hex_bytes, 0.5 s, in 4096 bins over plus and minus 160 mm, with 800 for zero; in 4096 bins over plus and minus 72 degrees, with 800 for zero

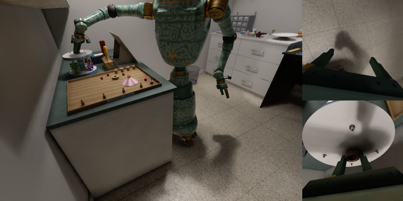R -614 247 1141, -50 86 8, -12 2 -99, 39. L 622 690 1061, 33 89 -32, -10 -31 -95, 110. Base. Camera 1233, -4 55 83, 100 6 0

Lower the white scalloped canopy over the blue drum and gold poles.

7DD8047CD8008008008A6800800800800800800000800800800
